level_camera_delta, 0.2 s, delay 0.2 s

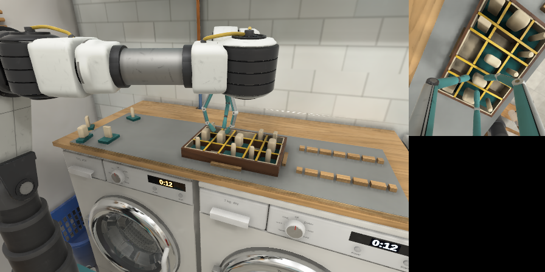R 55 341 785, -2 100 -3, -38 -3 -92, 41, tips 0 -27 199, 23 13 199, -23 13 199. Base. Camera 427, -1 43 90, 100 2 0

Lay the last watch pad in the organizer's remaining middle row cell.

R396473517500496499503t500499500i502501500m498501500
